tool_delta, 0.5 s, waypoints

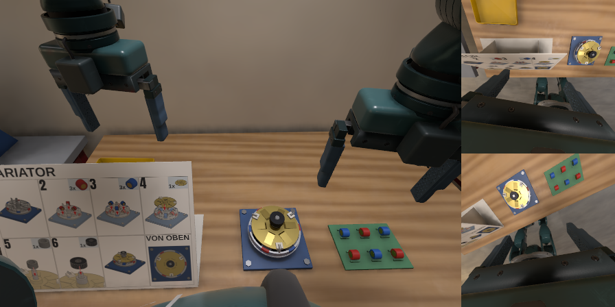R 186 221 183, 0 100 0, 98 0 -21, 110. L -163 194 274, 0 100 0, 98 0 -20, 110. Base. Head 12 42. Camera 569, 0 67 74, 100 0 0

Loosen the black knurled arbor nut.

R500500500 L500500500 B512534485
